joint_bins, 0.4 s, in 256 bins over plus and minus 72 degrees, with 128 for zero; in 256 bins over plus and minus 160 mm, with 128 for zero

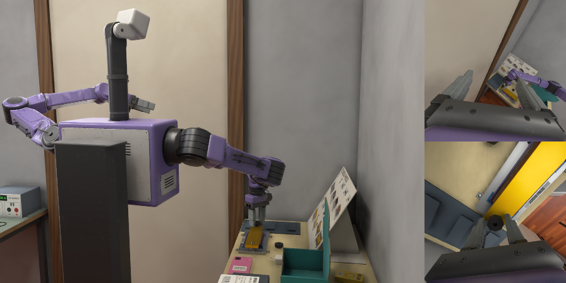R joints 60 45 106 72 44 93 123, 573 -315 856, 0 0 -100, -82 57 0, 41. L joints 146 69 53 115 132 35 -26, 533 151 1332, 54 -78 -32, -77 -61 20, 94. Torso joints 834. Base. Camera -1095 -721 1446, 93 34 -14, 34 -94 -1

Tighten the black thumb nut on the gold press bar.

136 129 115 127 138 122 40 112 128 128 128 128 128 128 128 255 128 128 128 128
